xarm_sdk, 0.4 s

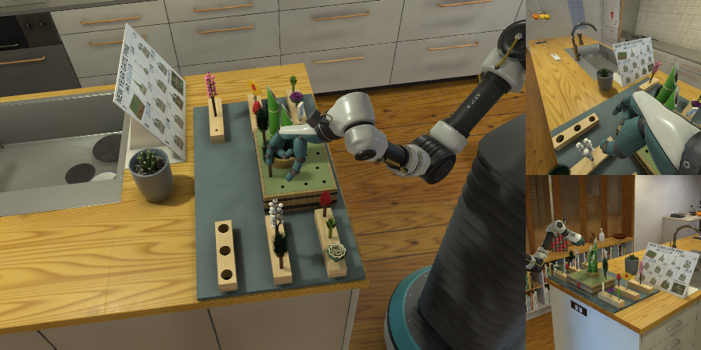R 614 -305 263, 54 10 -84, 17 -98 0, 34, tips 15 13 124, 15 81 125, 6 44 74, -10 40 66, -21 39 60. Base. Camera 994 332 1054, -31 -60 -74, -85 52 -6
arm.set_servo_cartesian([614.5, -304.6, 262.8, -179.9, -33.3, 9.9])
arm.set_gripper_position(304)
arm.move_thumb(15.2, 12.8, 124.2)
arm.move_index(15.1, 80.6, 125.4)
arm.move_middle(6.0, 43.7, 73.9)
arm.move_ring(-9.8, 40.1, 65.9)
arm.move_little(-21.1, 38.8, 59.6)
base.move(0.0, 0.0, 0.0)

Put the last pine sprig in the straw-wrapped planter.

arm.set_servo_cartesian([631.4, -277.6, 258.4, -179.9, -26.9, 26.7])
arm.set_gripper_position(305)
arm.move_thumb(15.4, 12.4, 124.1)
arm.move_index(15.1, 80.4, 125.4)
arm.move_middle(5.7, 44.0, 73.5)
arm.move_ring(-9.8, 40.0, 65.9)
arm.move_little(-21.2, 39.4, 59.3)
base.move(0.0, 0.1, 0.0)
